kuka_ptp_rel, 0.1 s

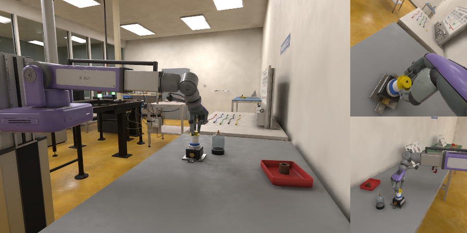R joints 8 87 117 36 -79 -82, 668 29 123, 1 -1 -100, 35 94 -1, 37, tips 14 22 122, 24 73 123, 6 73 123, -8 31 78, -18 32 70. Torso joints 711. Base. Camera 642 -842 312, -7 99 -14, 100 7 -1

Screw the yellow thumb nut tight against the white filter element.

PTP_REL {A1 -0.51, A2 0.07, A3 20.9, A4 -0.90, A5 -6.36, A6 -8.66}
GRIP(36.7)
